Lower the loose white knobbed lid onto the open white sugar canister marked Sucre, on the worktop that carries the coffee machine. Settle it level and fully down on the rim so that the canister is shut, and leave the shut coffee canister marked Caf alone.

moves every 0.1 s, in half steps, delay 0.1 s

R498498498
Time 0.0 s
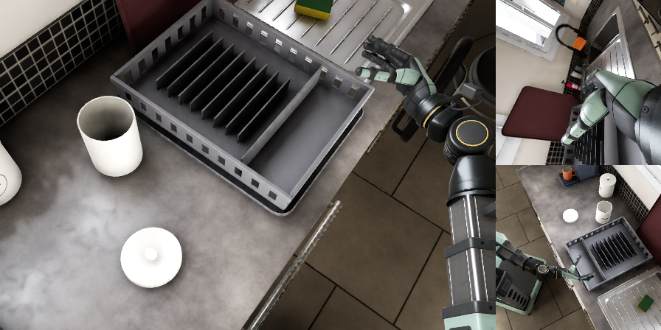C561 R574649393408496540537528589096t515488623i521606624m504606625r487607622e607649323

Rm500498500
Ri498500500m500481499r500489501
Ri496500500m500456485r500458494
Ri495500500m502445462r502437467
Rm502458456r503449447
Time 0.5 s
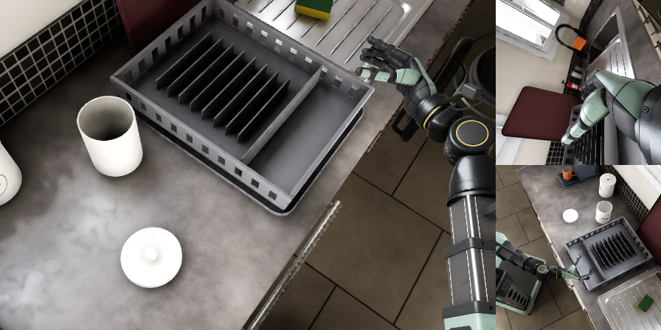C561 R574649393408496540537528589086t515488623i518605624m504573618r487578620e607649323

Ri498500500m502482468r502477457
Rr501496479
Rm500499494r500499493
Ri499500500m500500496r500500495
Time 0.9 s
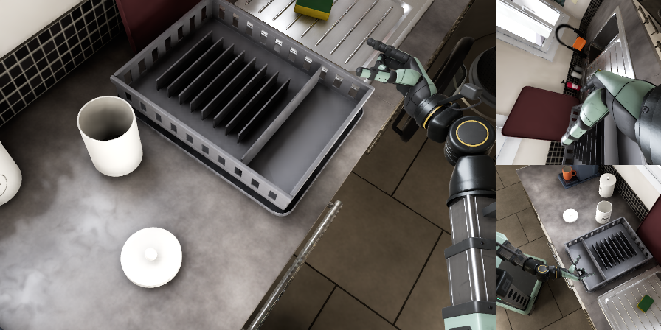C561 R574649393408496540537528589072t515488623i516605624m506544577r490540570e607649323

R487500491500498498500t500503501i500496501
R467504478502496494500t500507501i500493501
R439508456503492490500t500510501i500490501r500500499
R414514437505488484500t500511500i500490500
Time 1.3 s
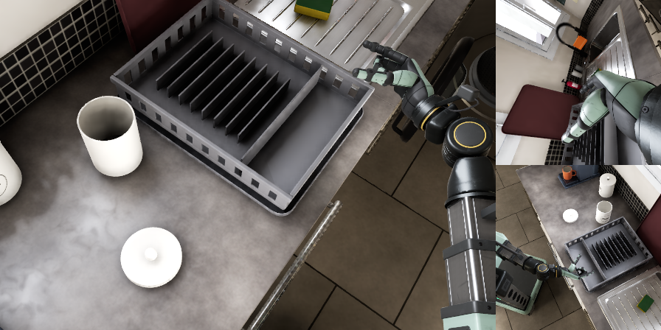C561 R570650391408498538536526589061t515495624i515598625m506544575r490540566e605649321

R398518424505484480500t500511500i500490500
R391522417505480478500t500511500i500490500
R391526415506478474500t500511500i500490500
R389528413506476472500t500511500i500489500
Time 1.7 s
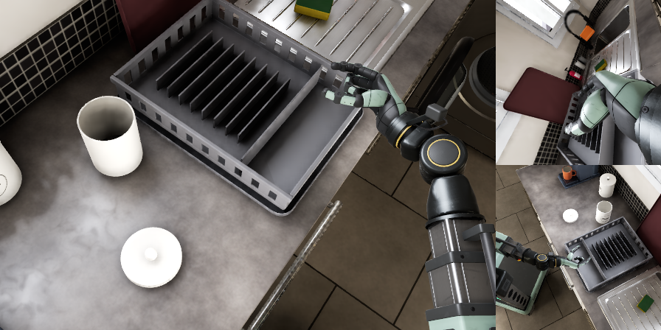C561 R556653380405506531531521593044t515506624i515586625m506544575r490540566e597650314

R391528413508476470500t500511500i500489500
R391530411508474470500t500510500i500495500
R393532411508474470500t500502500i500496500
R393534411508472468500t500502500i500497500
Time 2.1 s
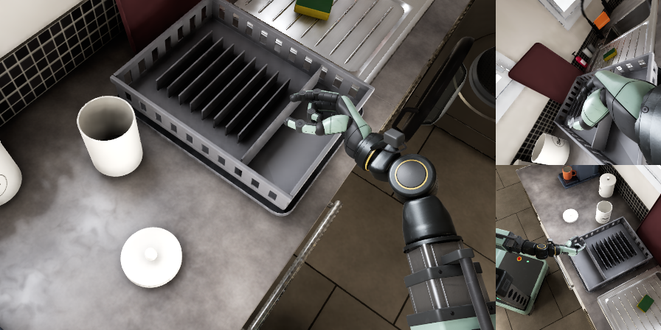C561 R537659364404522517520512597025t515519624i515576625m506544575r490540566e585650303

R393538411506472468500t500499500i500499500
R395540411508472468500t501511498i501489498m500500498r500500499
R397542412508474468500t500501500i500499500m500499500r501500500
R399544412508474468500t500504500i500496500r501500500
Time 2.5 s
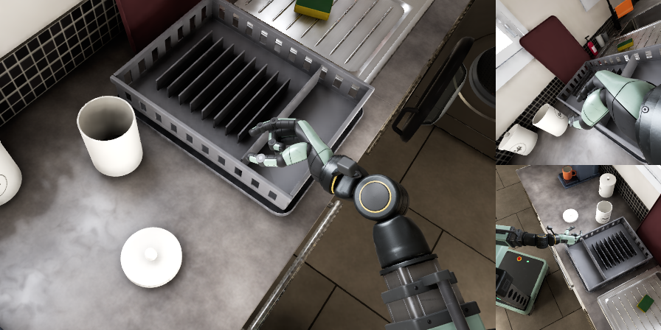C561 R520666350408538505507506600017t516524624i516568624m506544573r490540566e574651296

R399548410508474470500t499497501i499504501m500500501r500500501
R401552410506474470500
R403558410506476472500
R405562412506478472500
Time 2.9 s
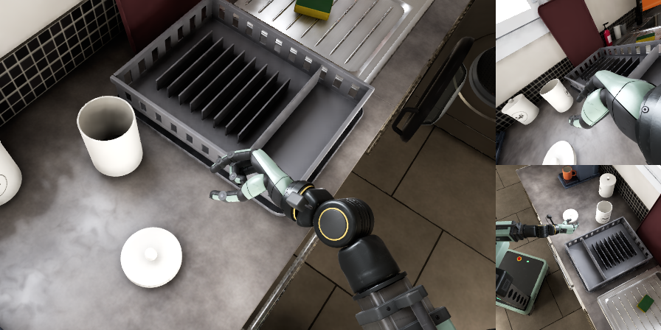C561 R505675335415553494494502600021t515522624i515572625m506543574r490540566e563653289

R409568414505478476500
R413574415505480478500
R425574423505484482500
R440570434503488486500
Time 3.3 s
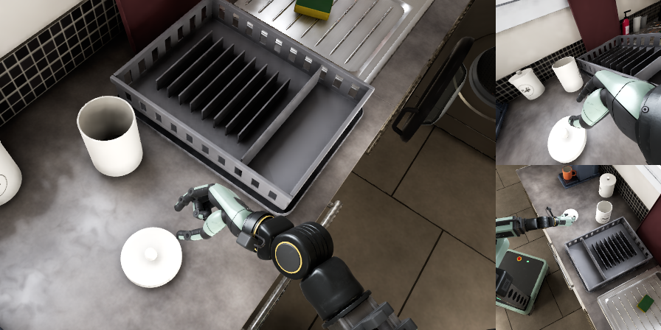C561 R491687322423563487484500599021t515522624i515572625m506543574r490540566e552658281

R459556455
R478538475
R491520489
hold
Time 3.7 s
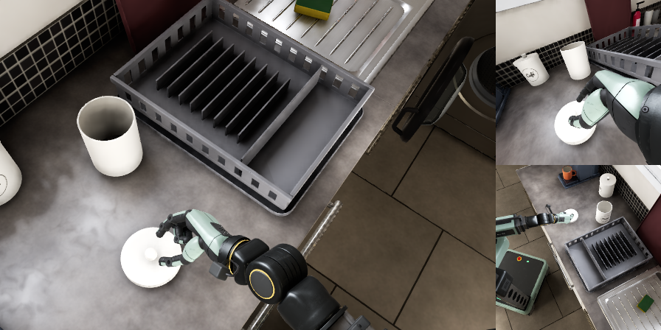C561 R486694316426566486481500598021t515521624i515572625m506543574r490540566e548663278

R498502500
R498500500
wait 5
R498498500
hold
hold
R496500500t500501500
R486504499i500499500
R476512499t500503500
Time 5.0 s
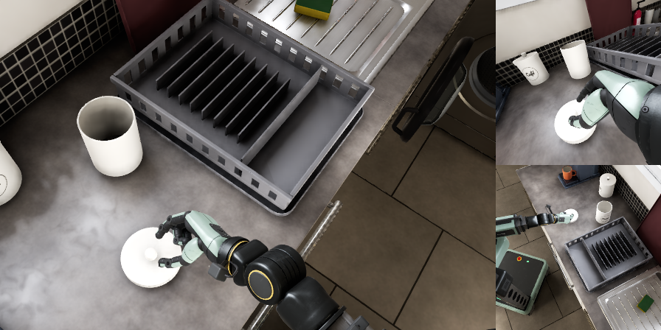C561 R486695316426566485481500598021t515522624i515572625m506543574r490540566e547663278

R470524498
R470536498t500506499i500494499m500500498r500500498
R476538499t500502500i500497500m501500500r500500499
R484534499t500504500i500496500m500500501
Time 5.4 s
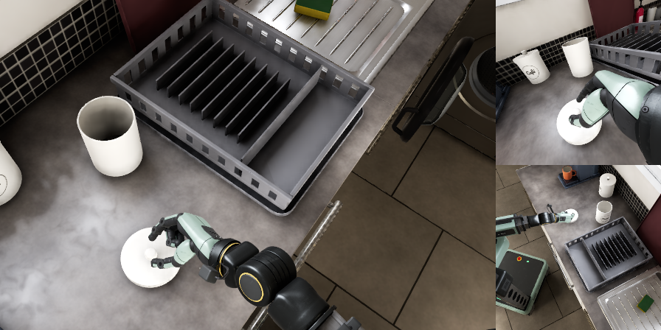C561 R482698316426566485481500598017t515525624i515571625m506543574r490540566e544665278

Rt500503500i500497500m500500501r500500501
R496510500t500504500i500496500
Rt500504500i500496500
Ri500496500
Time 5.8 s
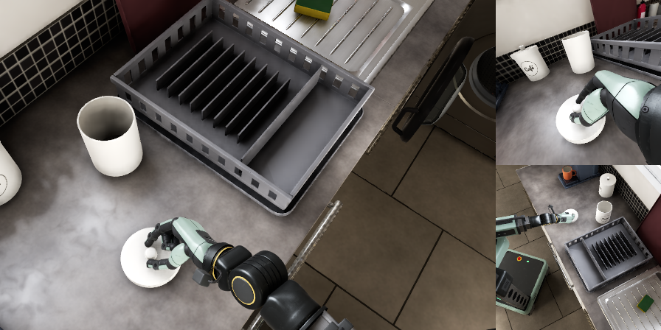C561 R480702316426566485481500598010t515530624i516565625m506543574r490540566e543669279

Rt500504500i500496500
Rt500502499i500498499
Rt500506498i500495498m500500498r500500498
Rt500509497i501491497m500500497r500500497
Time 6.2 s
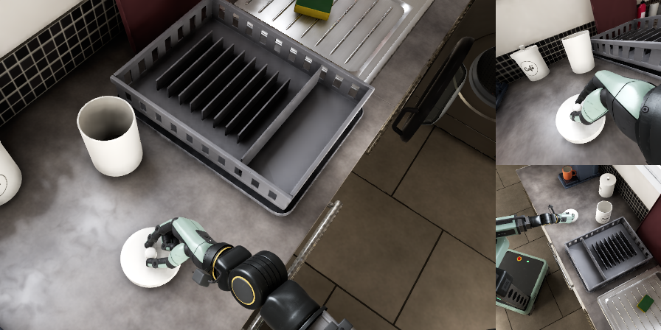C561 R480702316426566485481500598007t515531625i515564626m506543574r490540566e543669279

Rm500500497
Rt501509498m500500497r500500497
R498492500m500500497r500500497
R498476502t501508498m500500497
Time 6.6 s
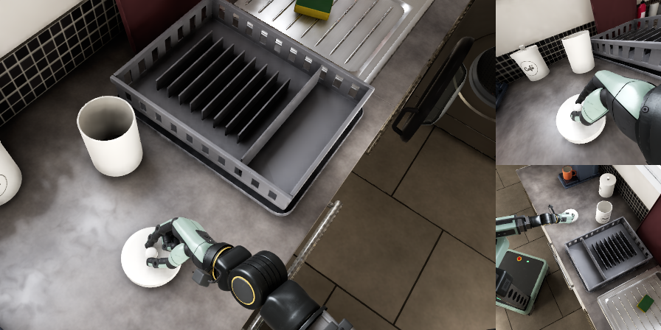C561 R480702316426566485481500598006t515532624i515563625m506544570r490540562e543669279

R496450506m500500497r500500497
R495422512500502500500
R491400521502506500500i501493498m500500497r500501497
R486384533500510500500m500500497
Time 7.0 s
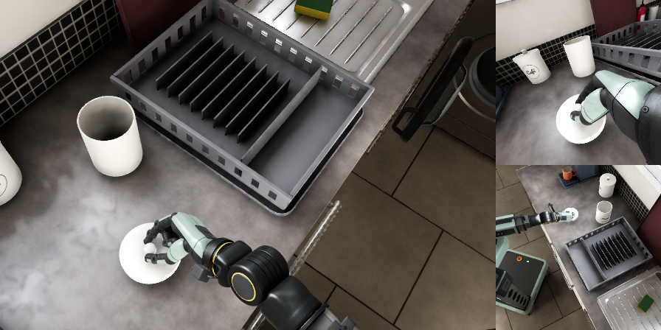C561 R480694317426566486481500598006t515532624i515563625m507544567r490540559e542661280

R479380547500514500500t500507498m500500497r500501498
R472382562500516500500m500501498r500501498
R467392578502520502500m500501498r500501499
R462406590502520502500
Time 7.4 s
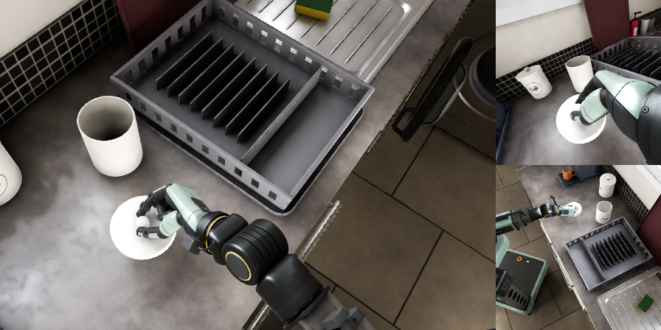C561 R477676325425566491488500599007t515532624i515563625m507544564r490542556e536646285

R460422602502522502500r500501500
R455436609500522500500
R453450617500522500500
R451466621500520500500
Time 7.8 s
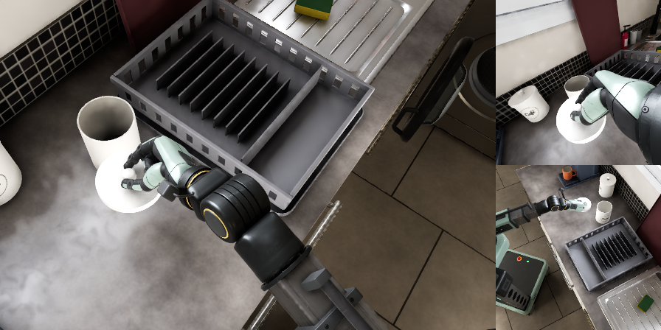C561 R472664339424566499499500600007t515532624i515563625m507545563r490543556e529639294

R451482621500518500500
R453496619502516500500
R458508604502512500500
R467518582
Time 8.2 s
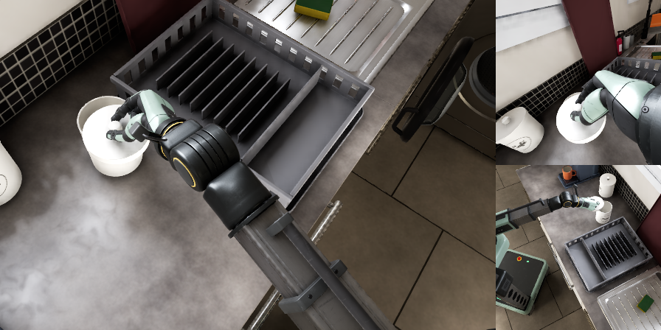C561 R463660361425566507510500600007t515532624i515563625m507545563r490543556e516635313

R477522553
R488520527500502500500
R495512512
R498508502
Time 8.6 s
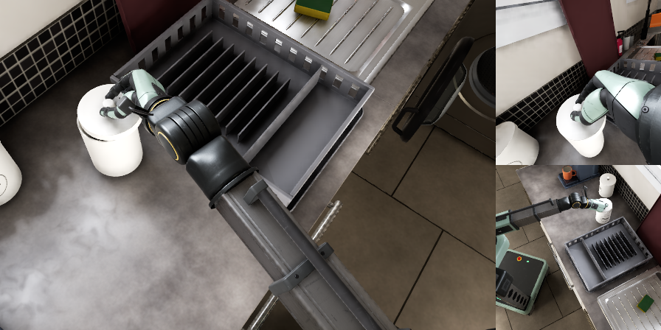C561 R460663370425566509512500599007t515532624i515563625m507545563r490543556e513637319

hold
hold
hold
hold
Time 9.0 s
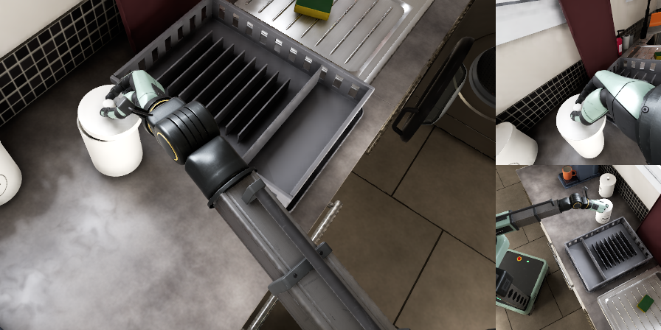C561 R460665370425566509512500599007t515532624i515563625m507545563r490543556e513638319

R486494499
R476492501
R474494500
R484500501
R492502500
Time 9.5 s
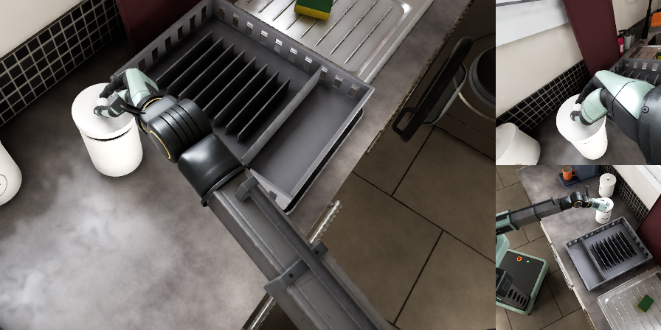C561 R457664370425566509512500599007t515532624i515563625m507545563r490543556e510637319

hold
hold
hold
R498506498
R498512498
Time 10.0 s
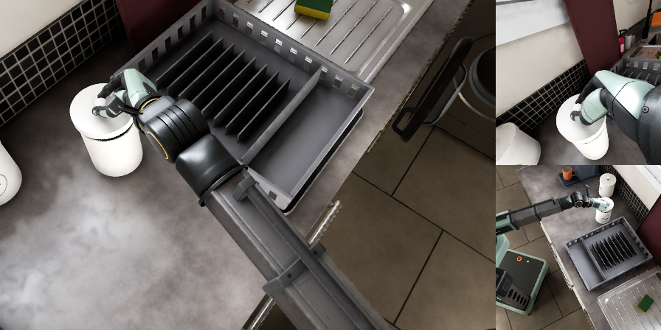C561 R456664370425566509512500599007t515532624i515563625m507545563r490543556e510638320

R498518498
R498518500
R498518500
R500518500
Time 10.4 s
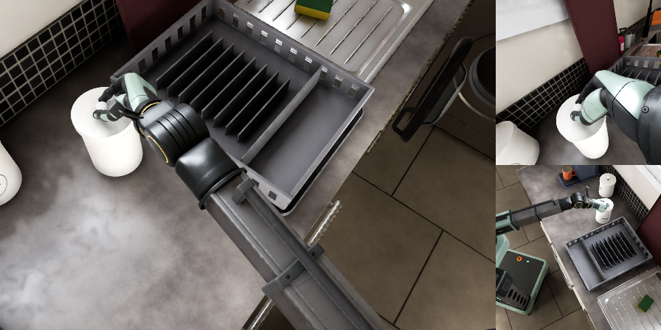C561 R456667370425566509512500599007t515532624i515563625m507545563r490543556e510640319

R500518498
R500518498
R498516498
R498512500
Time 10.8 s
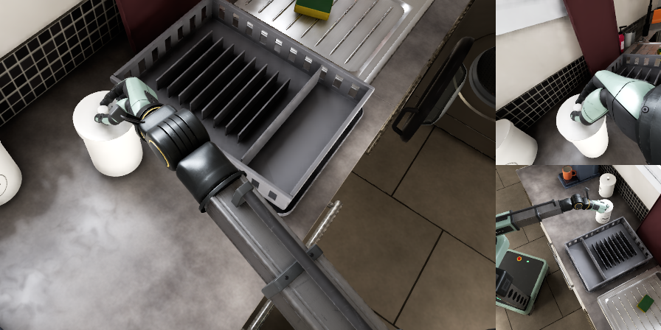C561 R456670370425566509512500599007t515532624i515563625m507545563r490543556e510643319

hold
hold
hold
R498508498
R498514498
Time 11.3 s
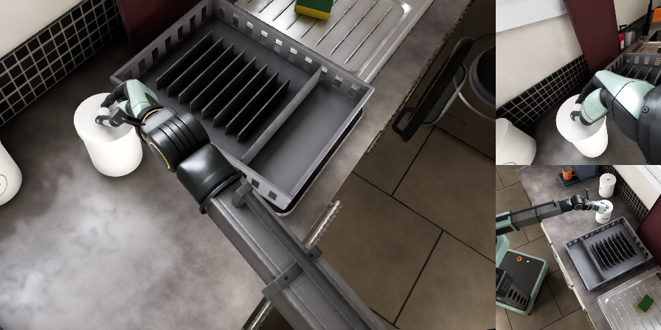C561 R456671371425566509512500599007t515532624i515563625m507545563r490543556e510644319

R498522498
R496526500
R496528500
R496530500
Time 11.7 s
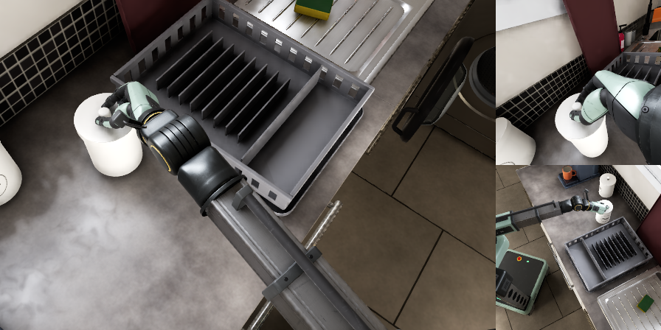C561 R457673370425565510512499599007t518532624i516563625m507545563r490543556e510645319

hold
hold
hold
R494520500t499503499i500497499
R494512500t499500500i499500500
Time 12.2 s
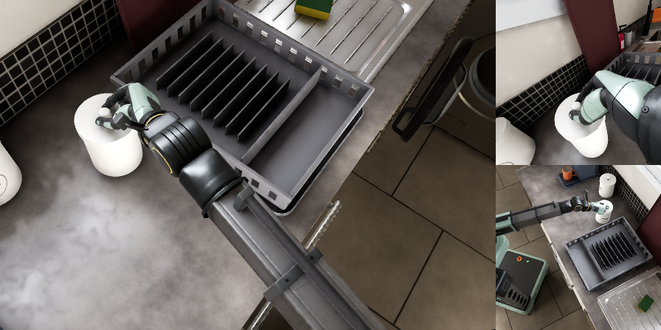C561 R457673371424564510512498599007t519532624i517563624m507545563r490543556e510646319

R494506500t500499500i500501500
R494500500t499499500
R494496500t499499500i499502501
R494490498t499499500i499502501
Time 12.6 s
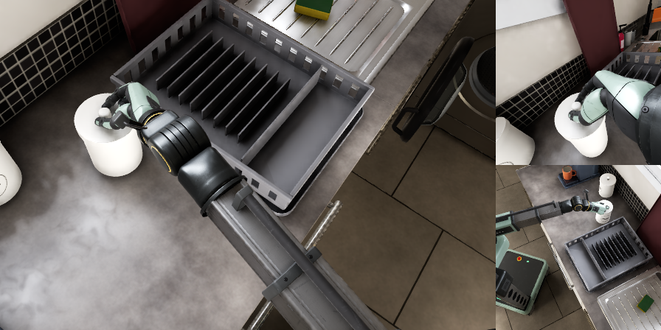C561 R456673371425565510512499599009t519530624i517564624m507545563r490543556e510645319

R498474498t499494500i499506501m500500501
R506456494t498489500i499512500m500499505r500498505
R525430485t497486500i499514500m500499506r500497506
R548412475500500498500t498486500i499514500m500500506r500498507
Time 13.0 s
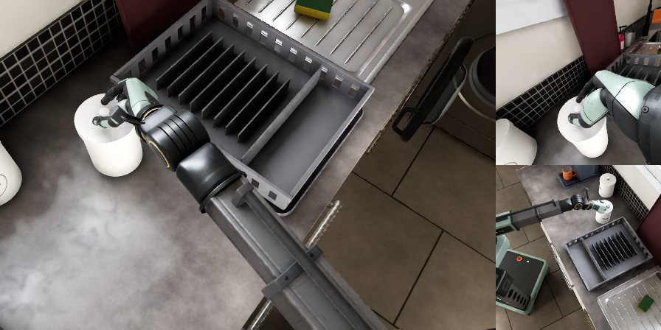C561 R457667370425566509512500599024t517521624i516575625m507544567r490541560e511640319

R570406462500500494500t498487500i499512500m500500506r500500505
R585414455498500492500t499488500i500512500m500500505r500500504
R581434457498500492500t499489500i500511500
R566454464t500492500i500507500m500500502
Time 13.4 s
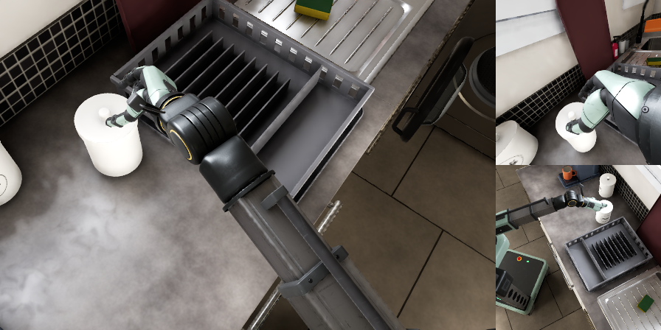C561 R469654364427568509512500599047t515505624i515590625m507544573r490540566e521628313

R540474476i500502500
R519488487
hold
hold
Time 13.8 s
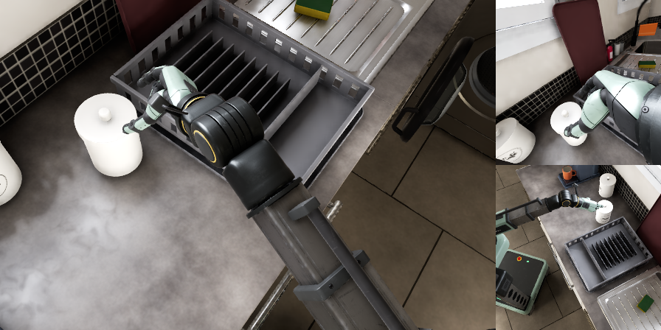C561 R475651361428569509512500599052t515501624i515593625m507544574r490540566e525625310

hold
hold
hold
hold
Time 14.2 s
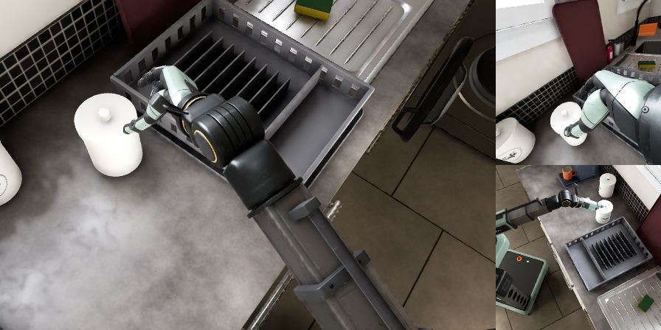C561 R475651361428569509512500599052t515501624i515593625m507544574r490540566e525625310

hold
hold
hold
hold
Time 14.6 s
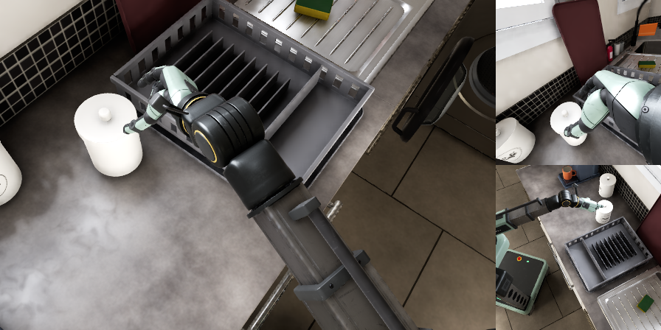C561 R475651361428569509512500599052t515501624i515593625m507544574r490540566e525625310

done
